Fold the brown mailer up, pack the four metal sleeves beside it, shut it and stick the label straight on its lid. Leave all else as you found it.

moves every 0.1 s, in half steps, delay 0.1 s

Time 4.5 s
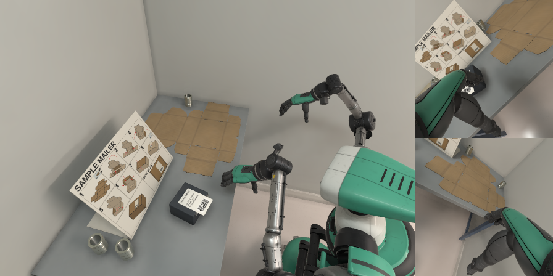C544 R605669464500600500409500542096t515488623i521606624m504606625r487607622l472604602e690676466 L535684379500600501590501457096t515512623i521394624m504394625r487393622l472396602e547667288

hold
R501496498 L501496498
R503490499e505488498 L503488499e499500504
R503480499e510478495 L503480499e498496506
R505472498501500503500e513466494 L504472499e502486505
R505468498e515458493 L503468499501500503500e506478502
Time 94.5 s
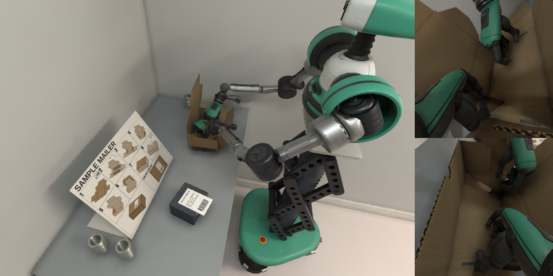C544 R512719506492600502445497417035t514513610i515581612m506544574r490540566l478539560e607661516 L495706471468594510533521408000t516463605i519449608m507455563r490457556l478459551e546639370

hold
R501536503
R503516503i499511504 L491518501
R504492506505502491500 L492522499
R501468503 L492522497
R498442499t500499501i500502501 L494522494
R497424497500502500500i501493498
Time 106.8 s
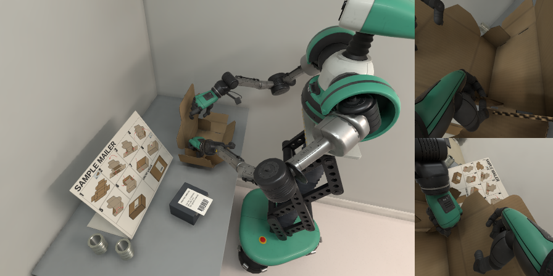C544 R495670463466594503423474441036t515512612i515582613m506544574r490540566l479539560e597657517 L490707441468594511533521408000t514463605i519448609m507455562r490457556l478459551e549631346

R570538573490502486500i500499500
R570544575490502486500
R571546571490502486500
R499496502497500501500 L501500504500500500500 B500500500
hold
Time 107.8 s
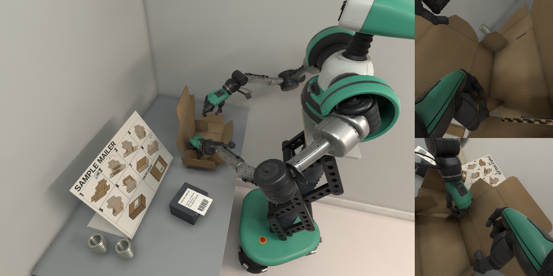C544 R508675473471596497422474444036t515512612i515581613m506544574r490540566l479539560e611657526 L490706442468594512533522408000t515462605i519448609m507455562r490457556l478459551e549631346

R498500499e509534448
Re511536436
Re511534432
Re508530429
R500500500e504522444
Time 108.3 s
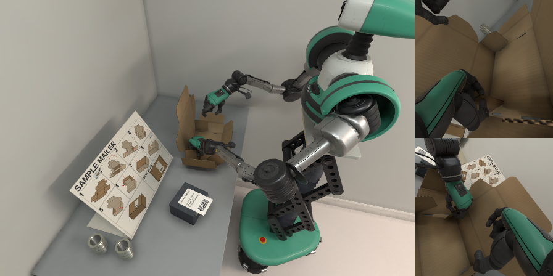C544 R508675473471596497422474444036t515512612i515581613m506544574r490540566l478539560e613666510 L490706442468594512533522408000t515462605i519448609m507455562r490457556l478459551e549631346

Re501508473
hold
hold
hold
hold
Le510518501
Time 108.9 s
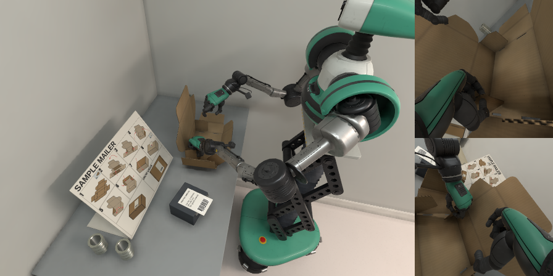C544 R508675473471596497421474444036t515512612i515581613m506544574r490540566l478539560e614667506 L490706442468594512533522408000t515462605i519448609m507455562r490457556l478459551e549631346

Le522534499
Lt504484490i504518485e527542501
Le530544504
L498506499e533546507
L500506500e534548512
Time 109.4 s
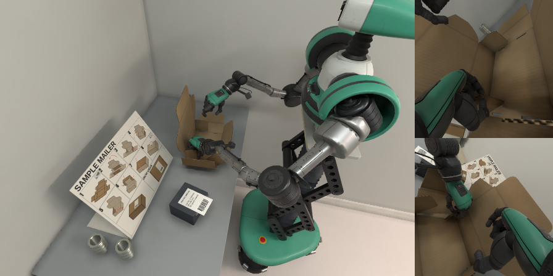C544 R508675473471596497421474444036t515512612i515581613m506544574r490540566l478539560e614667506 L490706441468594512533522408000t515462605i519449609m507455562r490457556l478459551e554639346

Le537548515
L500506500e538548519
L500506500e540548524
L502506501498502499500e541548529
Le530534523
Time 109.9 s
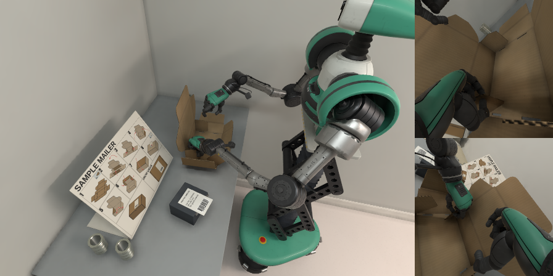C544 R508675473471596497421474444036t515512612i515581613m506544574r490540566l478539560e614667506 L490706441468594511533522408000t515462605i519449609m507455562r490457556l478459551e564651349

hold
hold
hold
L501508498
L501514498
L499516497
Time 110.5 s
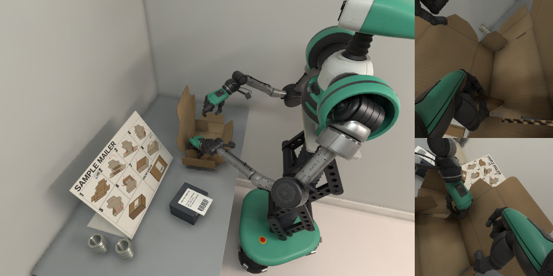C544 R508675473471596497421474444036t515512612i515581613m506544574r490540566l478539560e614667506 L490706441468594511533522408000t516462605i519448609m507455562r490457556l478459551e568655352

L498518499
hold
hold
hold
R499502502 L500516500
R500500506 L501516503 B501501501
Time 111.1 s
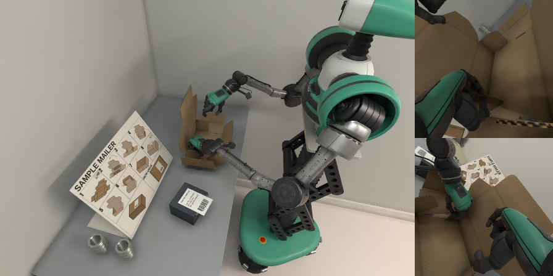C544 R508675473471596497421474444036t515512612i515581613m506544574r490540566l478539560e614667507 L490707442468594511533522408000t516462604i519449608m507455562r490457556l478459551e568655353

R502500511 L504516508 B501503502
R504502514 L506516513499502497500 B502505503
R507502515500502500500 L509514516t503484491 B503506504
R509500518 L511516518499504497500 B503507505
R511500523501502498500 L511516523 B504508505
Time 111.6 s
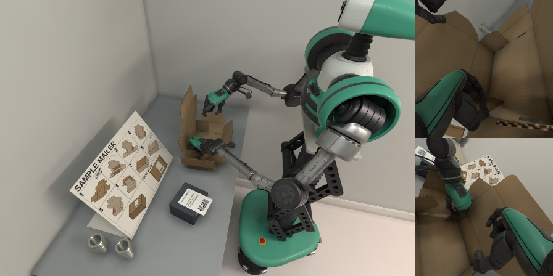C544 R508675473471596497422474444036t515512612i515581613m506544574r490540566l478539560e614667506 L490707442468594511533522408000t516462604i519449608m507455562r490457556l478459551e567656352

R514500528501502498500 L514514526498504499500 B504510506
R514502532500504500500 L515516530 B505511507
R517502531 L516514533499504497500 B505511508
R518500534500504500500 L518514534499504497500 B506512508
R519502538 L519514538499504497500 B506513508
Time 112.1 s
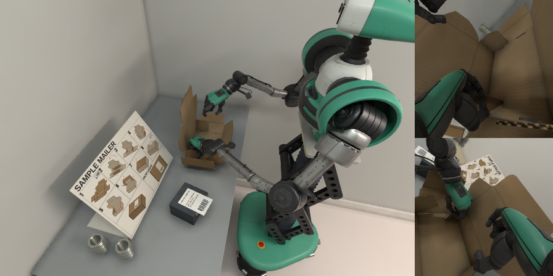C544 R508675473471596497422474443036t515512612i515581613m506544574r490540566l478539560e614667506 L490707442468594511533522408000t516462604i519449608m507455562r490457556l478459551e566658351

R520502541501504498500e530498512 L520514541499504497500 B506514509
R522500539e530498510 L520514541498506499500 B506514510
R524502540500504500500 L522514541498506499500 B507515510
R524502542500504500500 L523514544 B507515510
R521502543499504497500 L522514546499504497500 B507515510
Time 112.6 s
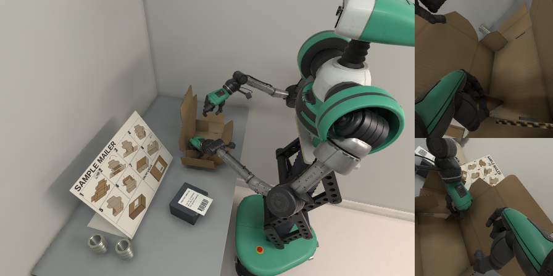C544 R508675473470595497422474443036t515512612i515581613m506544574r490540566l478539560e615666502 L490707442467594511533522408000t516462604i519449608m507455562r490457556l478459551e564660349

R523500544499504497500 L522514546499506497500 B507515510
R525502544500504500500 L522514546499506497500 B507516510
R523502544500504500500 L521514543498506499500 B507516510
R522500541500504500500 L521514543 B507515509
R522502541500504500500 L520514541499504497500 B506514509
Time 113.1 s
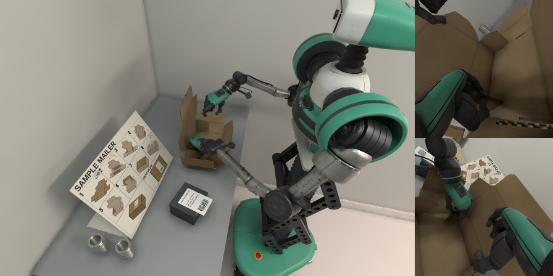C544 R508675473471596497422474443036t515512612i515581613m506544574r490540566l478539560e616663499 L490707442467594511532522408000t516462604i519449608m507455562r490457556l478459551e562662347

R522502541501504498500 L520514541499504497500 B506514509
R521502539501504498500e527494501 L520514541498504499500 B506514509
R519502536500504500500 L519514538498506499500 B506513509
R519502532 L516514533 B505512508
R517502531501502498500 L515514530499504497500 B505511507
